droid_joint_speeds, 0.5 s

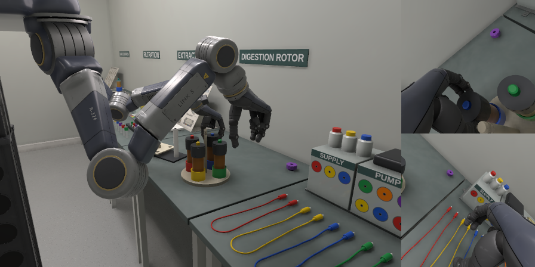R joints 71 43 -43 106 49 -97 -11, 450 -381 1033, 1 0 -100, 99 15 1, 57, tips 15 10 124, 24 83 125, 6 83 125, -10 40 66, -21 39 60. L joints -3 46 -47 73 5 -80 48, 578 -25 920, 0 0 -100, -100 0 0, 45, tips 15 -16 124, 24 -76 125, 6 -75 125, -10 -41 58, -21 -40 53. Torso joints 632. Base. Camera 26 -891 1245, 48 83 -29, 87 -50 -1

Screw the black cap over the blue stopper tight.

[0.00, 0.01, 0.01, 0.00, 0.01, -0.01, 0.00, 0.41, 0.000, 0.000, 0.000, 0.000, 0.000, 0.000, 0.000, 0.000, 0.000, 0.000, 0.000, 0.000, 0.000, 0.000, 0.000, 0.33, 0.21, -0.03, -0.34, 1.58, 0.36, -2.49, 0.69, 0.003, -0.032, -0.009, -0.001, 0.014, -0.003, 0.000, 0.013, -0.003, 0.000, -0.002, -0.003, -0.001, -0.002, -0.002, -0.003, 0.000, 0.000, 0.000]
